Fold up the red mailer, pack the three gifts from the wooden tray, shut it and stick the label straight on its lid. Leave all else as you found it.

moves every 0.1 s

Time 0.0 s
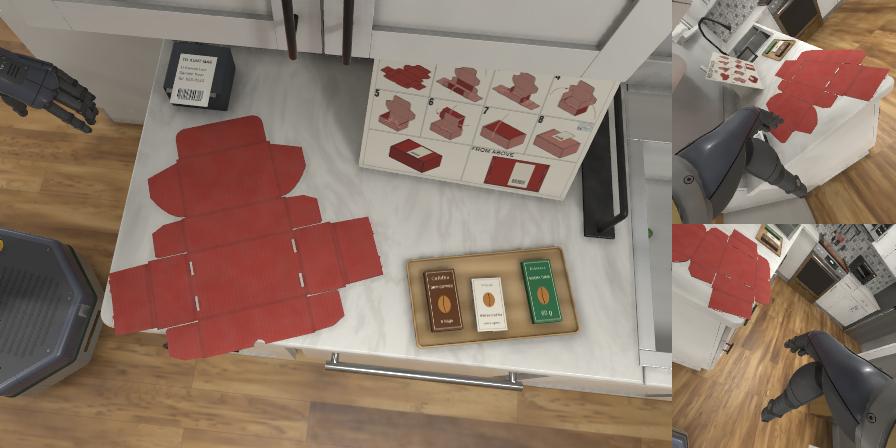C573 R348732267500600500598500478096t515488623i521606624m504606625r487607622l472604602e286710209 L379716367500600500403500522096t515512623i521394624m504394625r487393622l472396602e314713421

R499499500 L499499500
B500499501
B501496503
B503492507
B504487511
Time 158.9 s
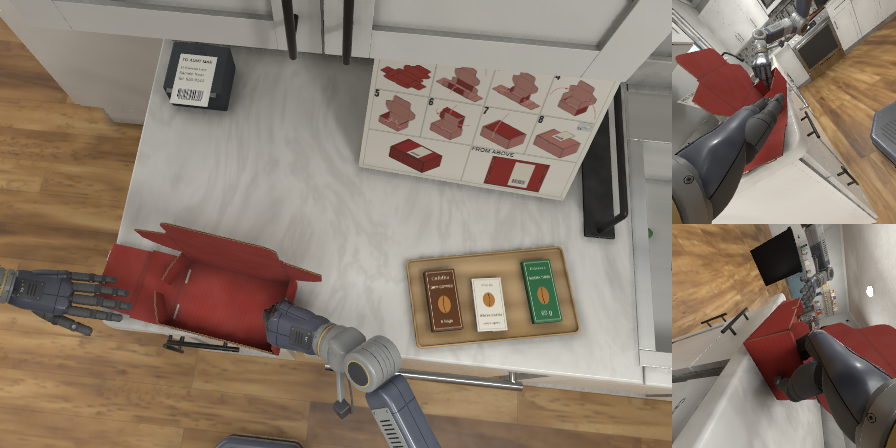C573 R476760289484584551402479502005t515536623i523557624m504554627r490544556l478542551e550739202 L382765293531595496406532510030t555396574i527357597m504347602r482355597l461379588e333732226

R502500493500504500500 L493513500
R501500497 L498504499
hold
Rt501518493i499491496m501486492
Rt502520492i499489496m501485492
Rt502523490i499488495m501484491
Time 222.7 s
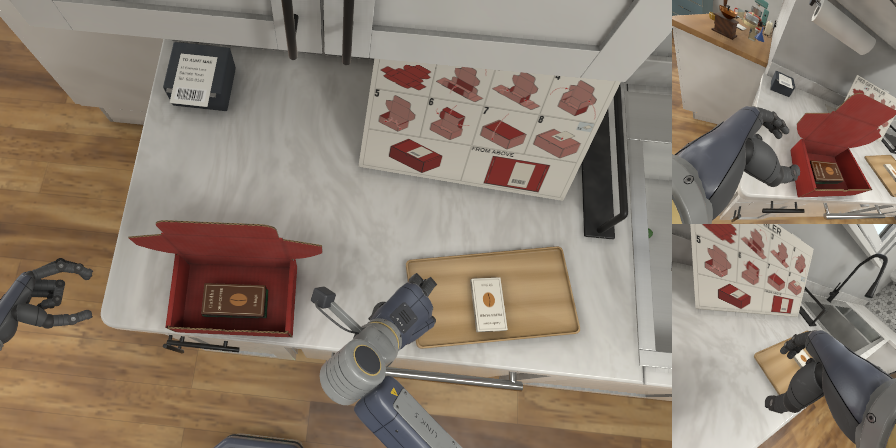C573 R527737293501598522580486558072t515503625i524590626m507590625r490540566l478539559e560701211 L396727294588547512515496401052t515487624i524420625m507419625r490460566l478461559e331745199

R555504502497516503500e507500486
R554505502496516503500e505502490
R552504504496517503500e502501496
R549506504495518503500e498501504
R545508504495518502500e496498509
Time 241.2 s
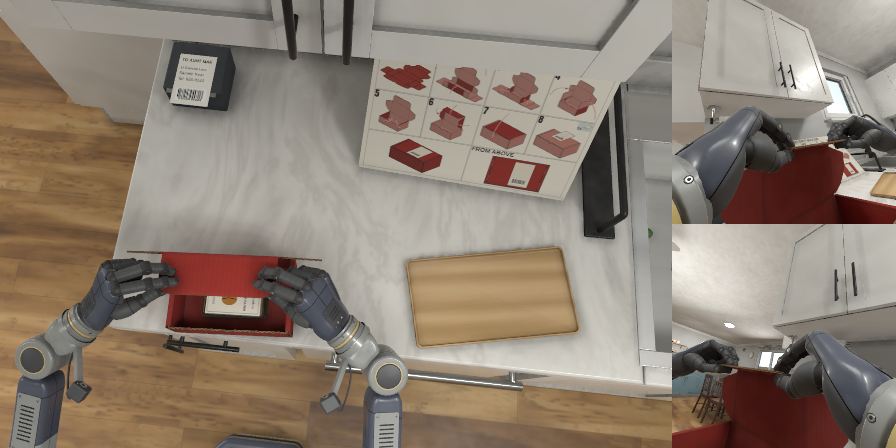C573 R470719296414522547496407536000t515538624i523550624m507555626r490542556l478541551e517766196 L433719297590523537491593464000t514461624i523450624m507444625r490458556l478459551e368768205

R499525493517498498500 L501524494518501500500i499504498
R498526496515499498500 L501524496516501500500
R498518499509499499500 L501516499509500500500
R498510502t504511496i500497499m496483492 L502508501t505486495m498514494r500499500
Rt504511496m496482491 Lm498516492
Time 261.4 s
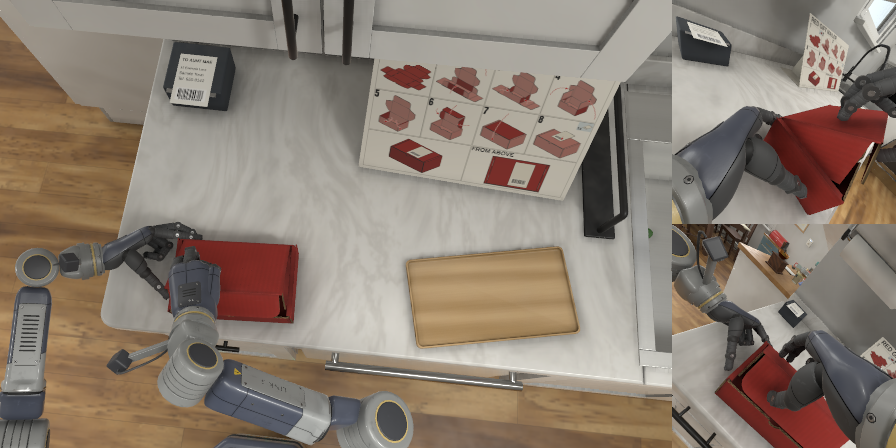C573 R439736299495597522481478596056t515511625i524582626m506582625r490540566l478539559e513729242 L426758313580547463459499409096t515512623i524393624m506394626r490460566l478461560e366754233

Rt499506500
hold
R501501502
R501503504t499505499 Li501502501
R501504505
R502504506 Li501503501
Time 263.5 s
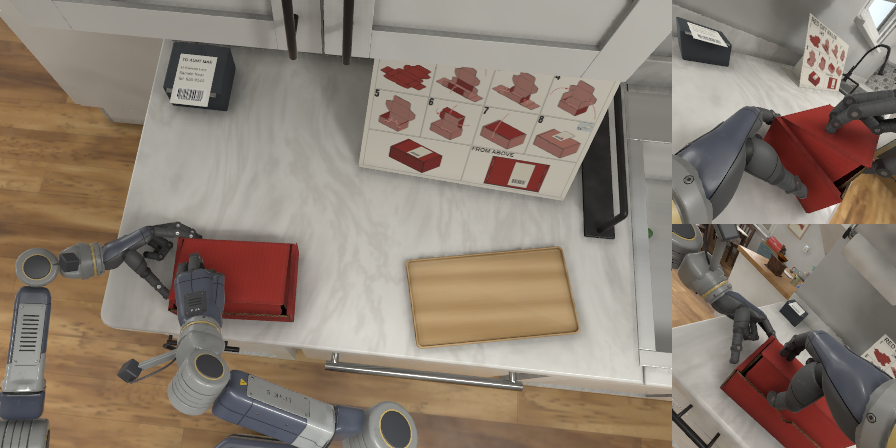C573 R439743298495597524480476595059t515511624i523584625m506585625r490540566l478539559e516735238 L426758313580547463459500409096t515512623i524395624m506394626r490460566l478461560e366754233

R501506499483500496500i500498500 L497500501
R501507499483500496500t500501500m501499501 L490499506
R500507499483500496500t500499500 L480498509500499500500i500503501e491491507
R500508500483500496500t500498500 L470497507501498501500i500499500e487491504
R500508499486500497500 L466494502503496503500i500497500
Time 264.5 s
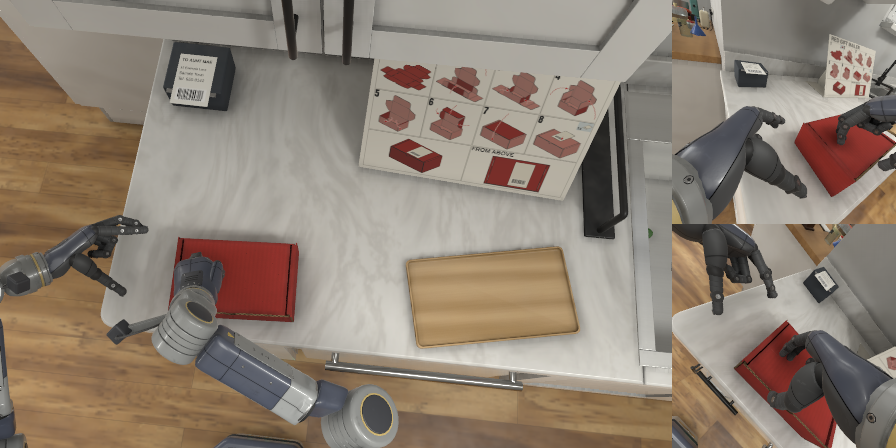C573 R439747297502600491480509598060t515510624i523584625m507585625r490540566l478539559e508727245 L405748314578562489478510403096t515512623i524396625m506394626r490460566l478461560e357755226

Rm500497500 L493484492507492506500
Rm500497501 L497491495503496503500
hold
hold
hold
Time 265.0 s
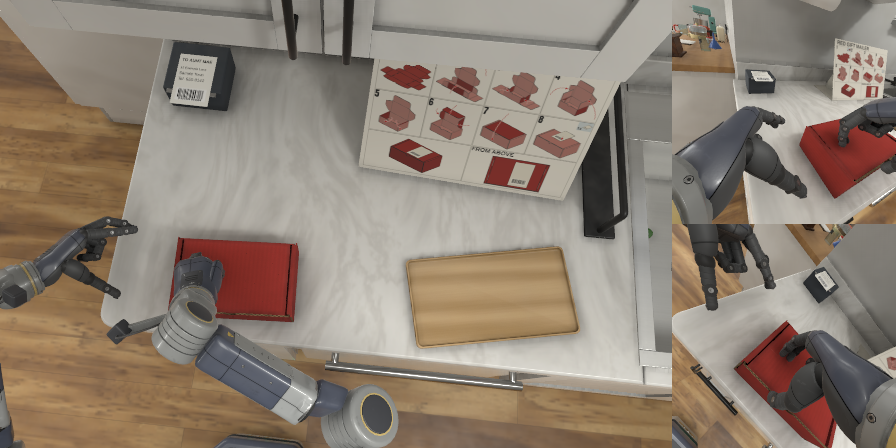C573 R439747297502600491480509598059t515510624i523584625m507584625r490540566l478539559e508727245 L403745312575566496483513402096t515512623i524396625m506394626r490460566l478461560e357757223

Rm499498501
R502502498t500504500i500497500m500495500 L501498499501500500500t500497501i500503501m500503500
R505492497499496500500t500512500i500488500m500488500e506494501 L500490498506497504500t500489501i500512500m500512499
R510480497500492501500t500513500m500488500 L500481498511494508500t500488501i500511500
R513476497502489502500t500507500i500492500m500497500 L501477501513492510500t500488500i500509499m500511499
R515482496503486503500t500503500i500499500m500498500r500500499l501500499 L503478506514492510500t500489500i500510500m500512501
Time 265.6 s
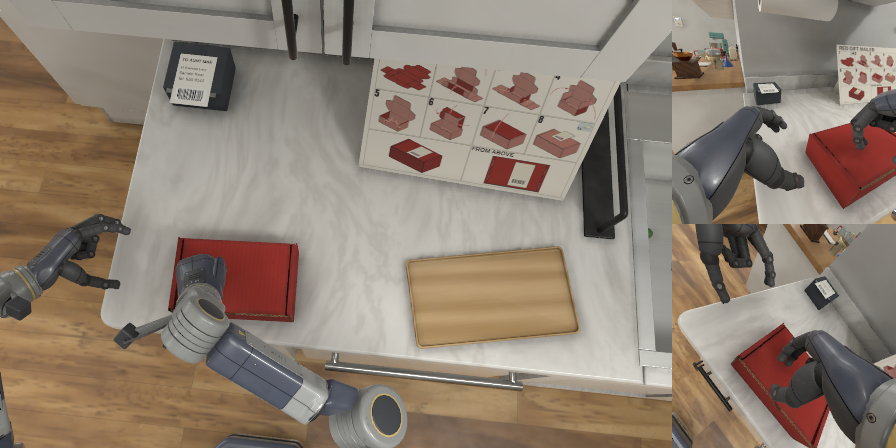C573 R442740296502600492469508595037t515521624i523573625m506573625r490540566l478539559e512725244 L403739313568572510489524404078t515500624i523408625m506406625r490460566l478461560e357757222

R517487496503484503500t500499500i500498500m500497500r500499500l501500500 L504481512514493510500t500488500i500513500m500513501
R519489496503483503500t500503500i500497500r500499500 L505484518514492510500t500486500i500512500m500512500e499495508
R522490496503483503500t500502500i500498500m500499500r500500501 L506486522514492510500t500488500i500511500m500512500
R524491495503484503500t501506499i500497499m500498499r500501498l500501498 L507487524514492510500t500490500i500512500m500512500
R528492494503484503500t501500500i501500500m500499500r500501500l500501500 L508490527514492510500t500491500i500512500m500512500
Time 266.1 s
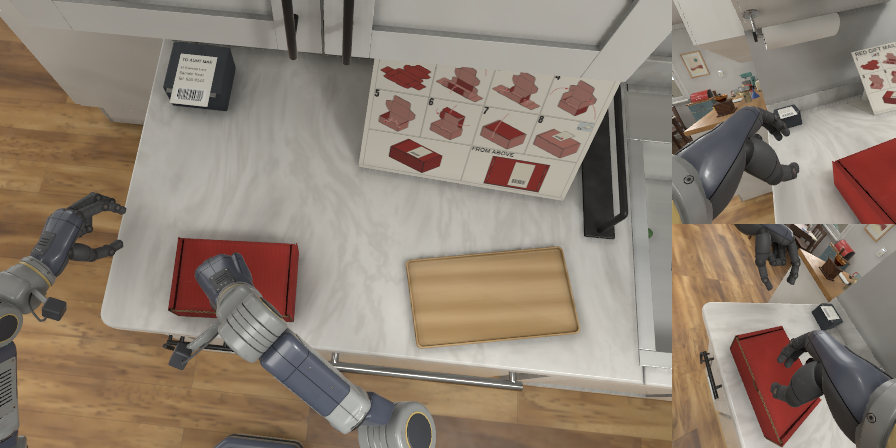C573 R453734295498600498441500581032t515524624i523570625m506570625r490540566l479539559e523728239 L405731325550577539496548412042t515482624i523426626m506425626r490460566l478461560e358755226

R531493494504484503500t500504500i500498500m500497500r500500499l500500499e523506485 L508492530514492510500t500491500i500506500m500511500
R533494493504483503500t500499500i500501500m500500501r500500501l500500501 L509494532514492510500t500491500i500505500m500506500
R536495493503483503500t500505499i500498499m500498499r500500499l500500499 L510495533514492510500t500497500i500503500m500504500
R539497493503484503500t500499500i500501500m500501500r500500501l500500501 L510498533514492510500t500499500i500501500m500501500
R541498493503484503500 L509500532514492509500t500496499i500503499m500503499r500500499l501500499
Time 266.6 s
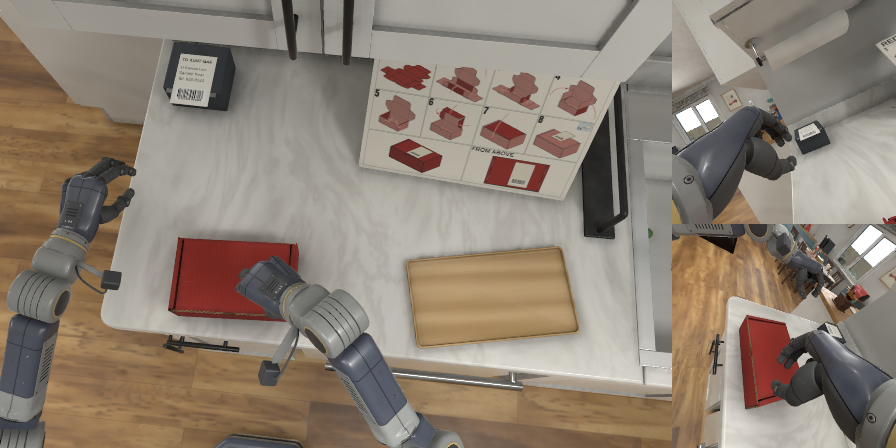C573 R471732292491600504420491559026t516527623i524568624m506568625r490540565l478539558e534732230 L409728344528571565496568427023t515473625i523435626m506435626r490460566l478461560e365753234

R544499492503483502500i500501501 L510502531514492509500t500498500i500501500m500500499r500501500l501500500
R544499492503484502500 L510503531514492510500t500497499i500502499m500502499r500500499
R529500494502490502500 L512508535510494508500t500500501i500499500m500499500r500500501
R510500497 L513512537506496504500
L508509524i500499501
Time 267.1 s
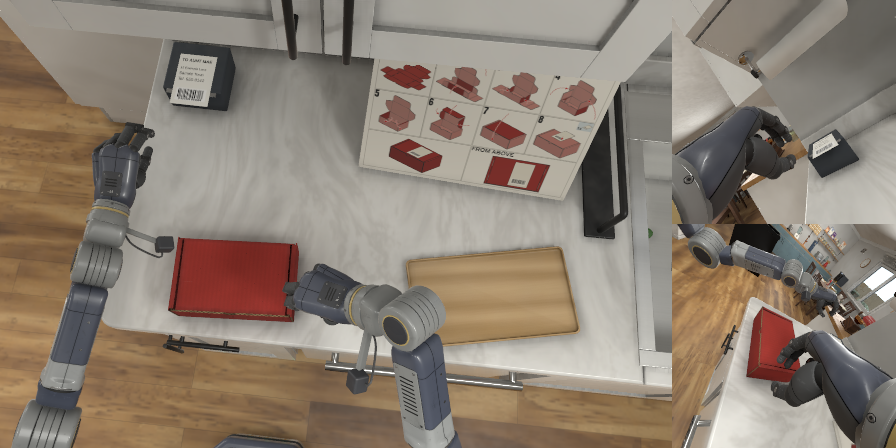C573 R489731289486599506409485540030t515525624i524569625m506569625r490540566l478539559e539734224 L415730364510559580493581441020t515471625i523436625m506436625r490460566l479461560e379751241

R498499499500500499500 L502504508501499500500
Lt500500499
R499499498
hold
hold
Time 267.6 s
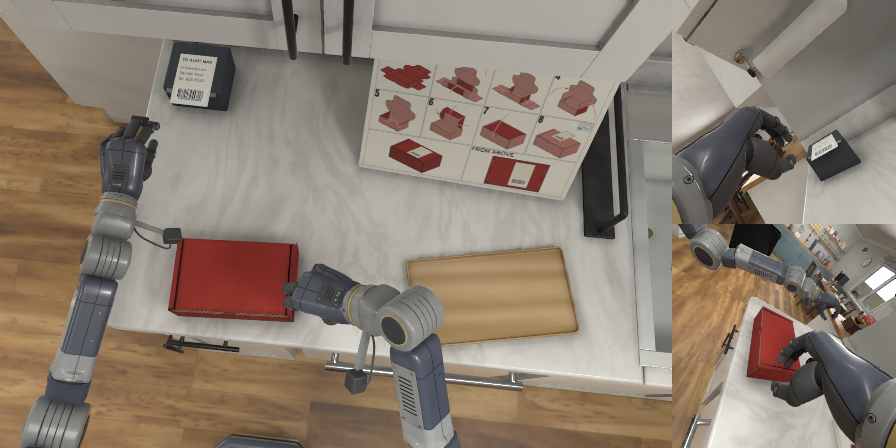C573 R488731289487599506409486539030t515525624i524569625m506569625r490540566l478539559e539734224 L416731366510558581493581442020t515471624i523436626m506436625r490460566l479461560e382751242

hold
L498500499
hold
hold
hold
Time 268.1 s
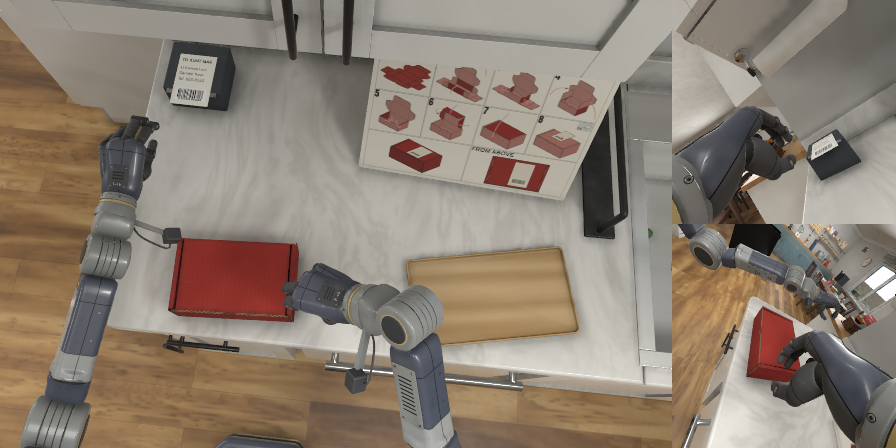C573 R488731289487599506409486540030t515525624i524569625m506569625r490540566l478539559e539734224 L415732366510558581493581442020t515471624i523436626m506436625r490460566l479461560e382751242

B503499500
B512495500
B525489500
B533485500
L504503504 B533486500
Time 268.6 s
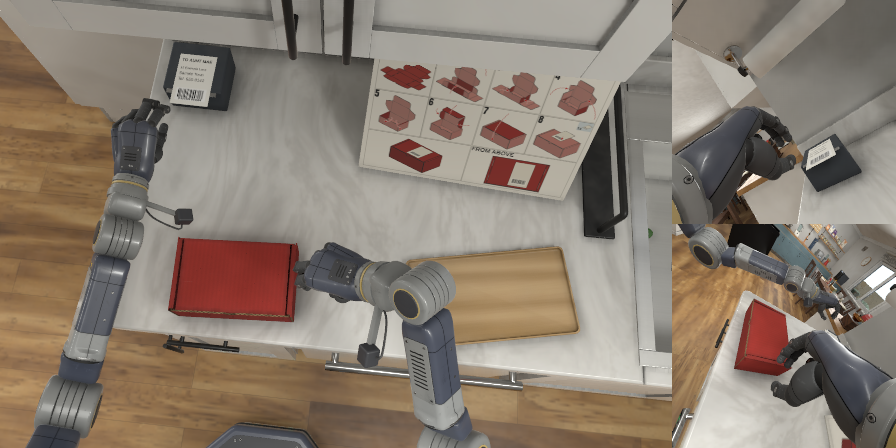C573 R494732300487599506409486540030t515525624i524569625m506569625r490540566l478539559e544734233 L421732377510559581493581442020t515471624i523436626m506436625r490460566l479461560e387751250

B524490500
B510495500
hold
hold
hold
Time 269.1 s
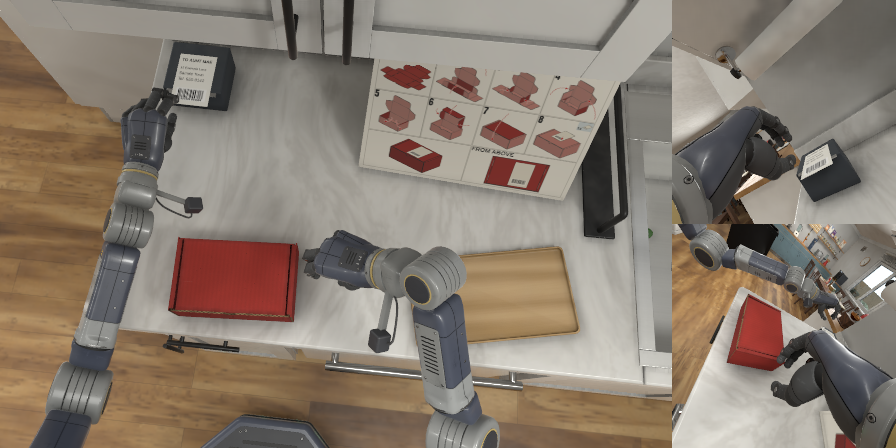C573 R496730302487599506409485539030t515525624i524569625m506569625r490540566l478539559e548734238 L423730379510558581493582443020t515471624i523436626m506436625r490460566l479461560e390751256

hold
hold
hold
hold
hold
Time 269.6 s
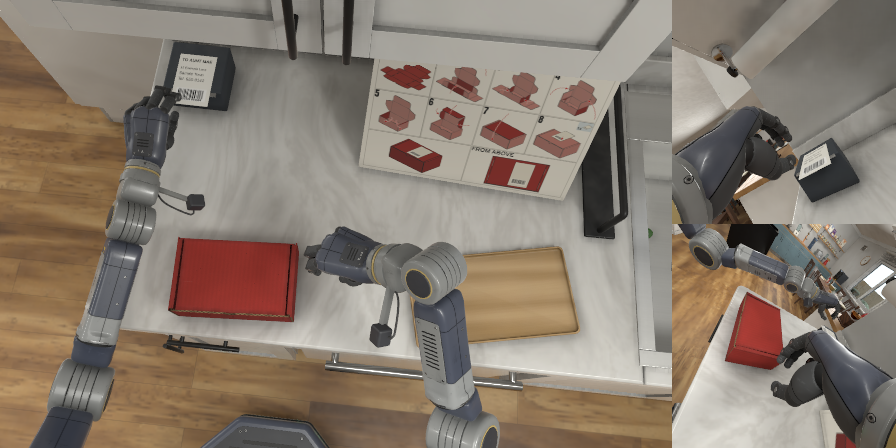C573 R497731303487599506409486539030t515525624i524569625m506569625r490540566l478539559e548734238 L424732381510558581493581442020t515471624i523436626m506436625r490460566l479461560e390751256

hold
L500513500
L501526502
L502530502501500500500
L501528502
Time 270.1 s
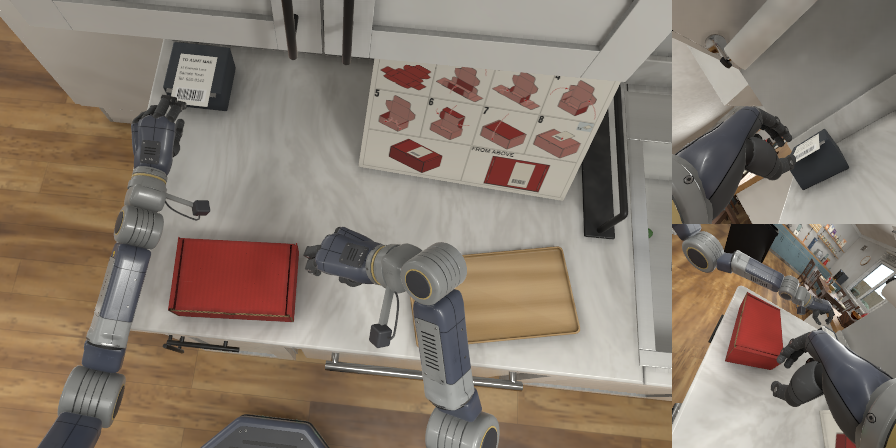C573 R497731304487599506409486540030t515525624i524569625m506569625r490540566l478539559e548734238 L424742382510558581493582443020t515471624i523436626m506436625r490460566l479461560e394754253

L500523508501499500500
L500517516
L503509519
L503503519
L501499517
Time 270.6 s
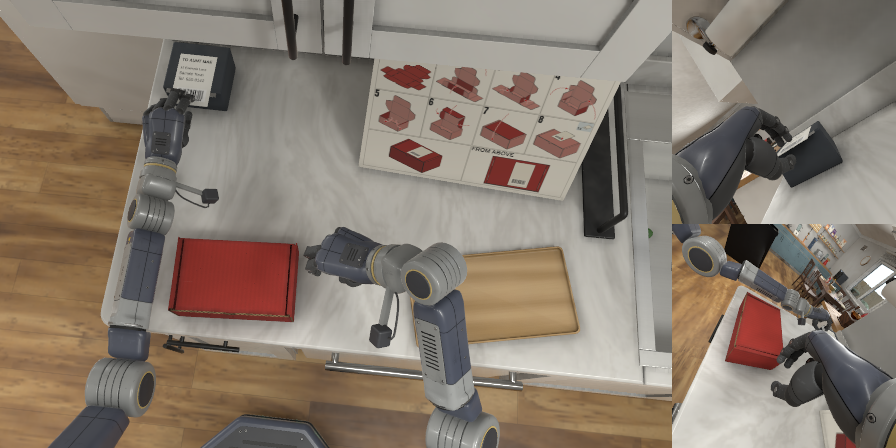C573 R497731303487599506409486540030t515525624i524569625m506569625r490540566l478539559e548734238 L426749391509557581494582443020t515471624i523436626m506436625r490460566l479461560e408749257

L501498514
L501498507
hold
hold
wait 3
L498498498
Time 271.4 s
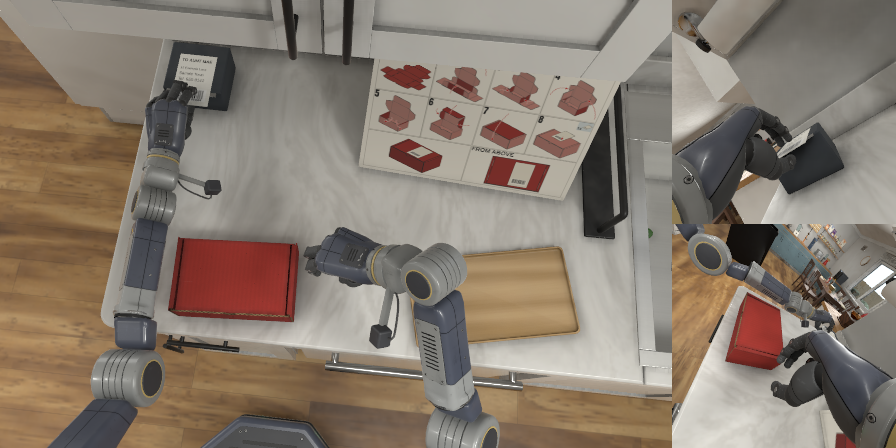C573 R497731303487599506409486540030t515525624i524569625m506569625r490540566l478539559e548734238 L426749395509557581494582443020t515471624i523436626m506436625r490460566l479461560e412743261

L498498497
L498498497
hold
hold
hold
Lt500496501i500506500m500504501
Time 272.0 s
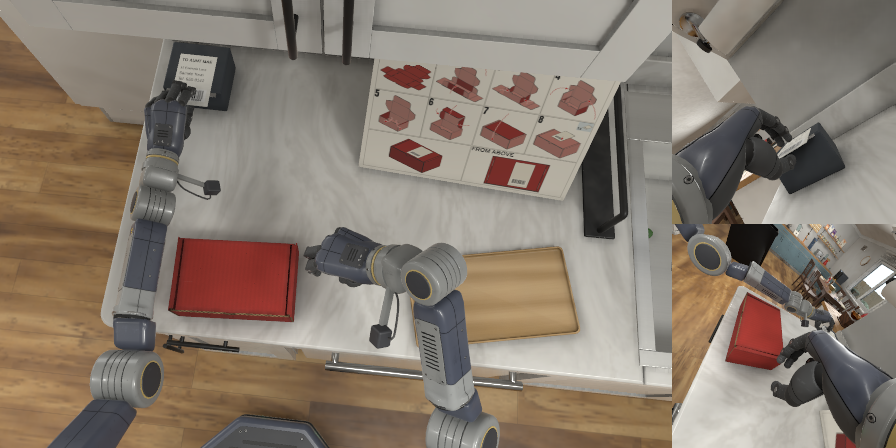C573 R497731303487599506409486540030t515525624i524569625m506569625r490540566l478539559e548734238 L426749394509557581494582443020t515471624i523436626m506436625r490460566l479461560e412744261

hold
Lt500496500i500506499m500505500
Lt500494500i500507500m500506500
Lt500494500m500506500
Li500505500m500505500
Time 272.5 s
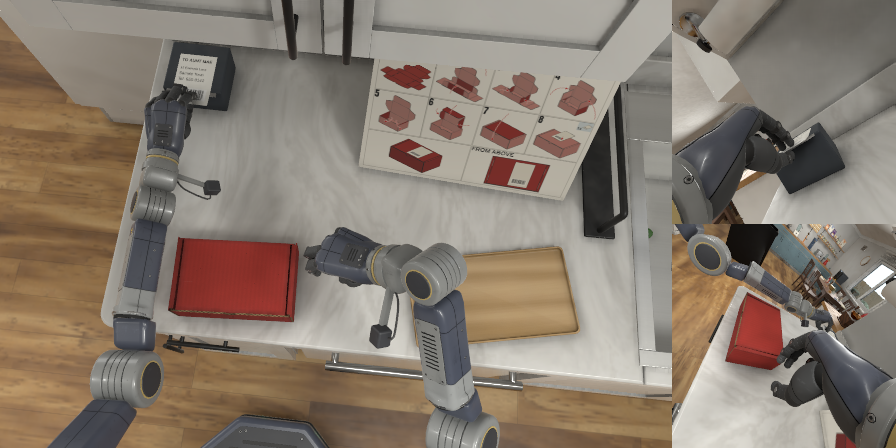C573 R497731303487599506409486540030t515525624i524569625m506569625r490540566l478539559e548734238 L426749394509557581494582443003t515463625i524445626m506444626r490460566l479461560e412744261

Lt500494499i500505499m500506499
Lt500497499i500503499m500501499
Lt500493497i499505498m500503498r500500498l500500499
Lt500490497i498506498m500504498r500500497l500500497
hold
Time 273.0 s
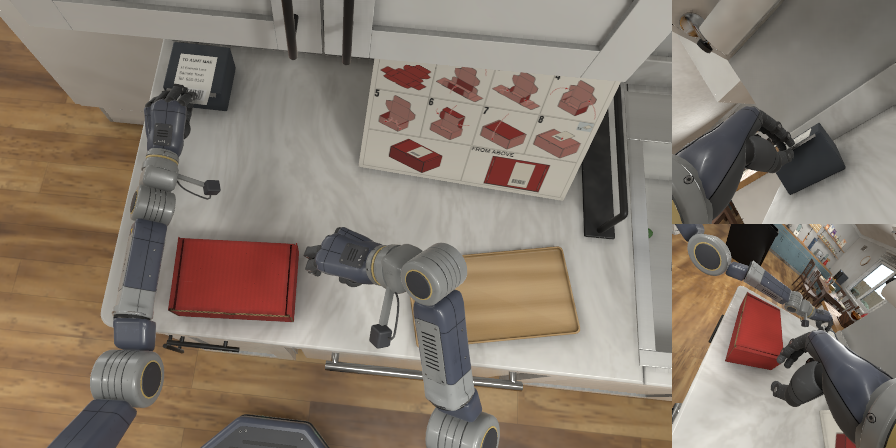C573 R497731303487599506409486540030t515525624i524569625m506569625r490540566l478539559e548734238 L426748394509557582494582443000t515461624i524446626m507446625r490460564l479461558e412744261

Lt501492497r500500497
L498497498m499504498r500500497l501499498
L498491497l501499498
L498485495t500494498r500500497l501499498
L497480492r500500497l500500498
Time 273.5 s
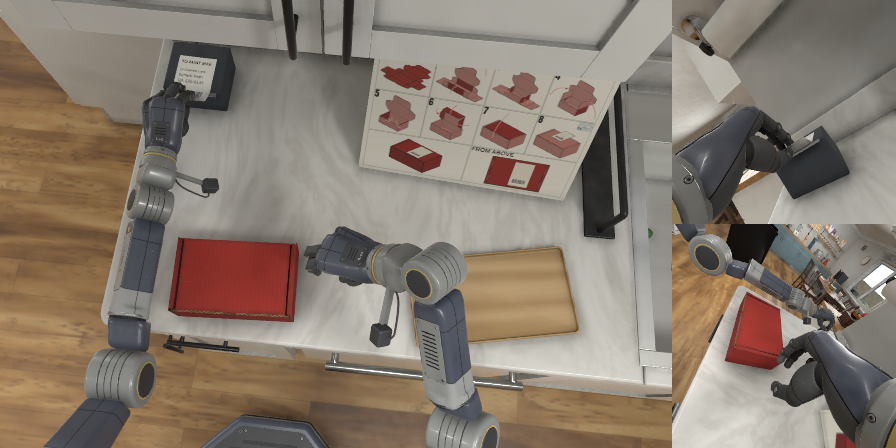C573 R497731304487599506409486540030t515525624i524569625m506569625r490540566l478539559e548734238 L426745394509557581494582443000t515459623i523448626m506447625r490460560l479460555e409745261

L496474487l500500498
L496470482r500499497l500500498
L498467475
L501464467l500499498
L506469460
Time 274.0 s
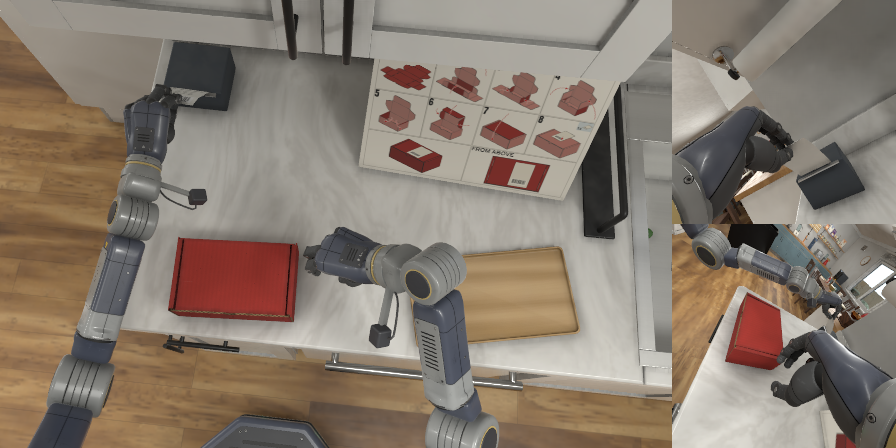C573 R497731303487599506409486540030t515525624i524569625m506569625r490540566l478539559e548734238 L425728380509557582494582443000t515459624i523448626m506447625r490459557l479459552e391749258

L512478453501500500500r499499499
L517488450
L520496449501499500500
L521500450i499504498r500498499
L521502450501499500500
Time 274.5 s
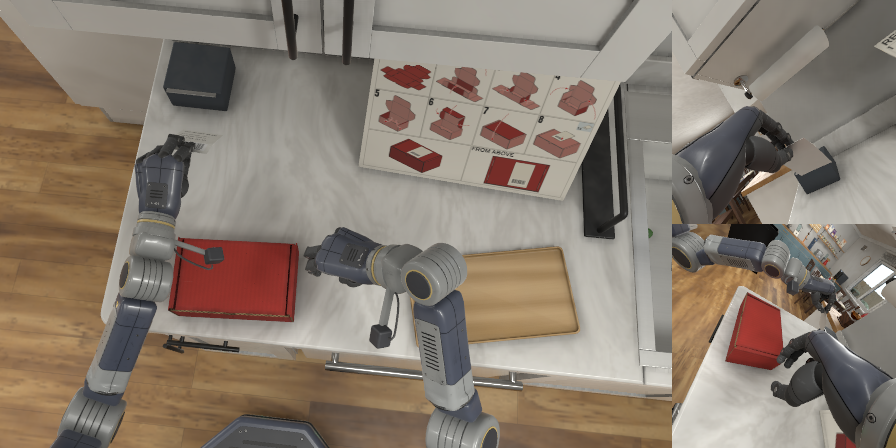C573 R497731303487599506409486540030t515525624i524569625m506569625r490540566l478539559e548734238 L435724353509556582495583444000t515459624i523448625m506447625r490457556l478459551e393761244

L521502450501499500500
L521502450502498501500
L521502450
L521502449501499500500
L521502450501499500500
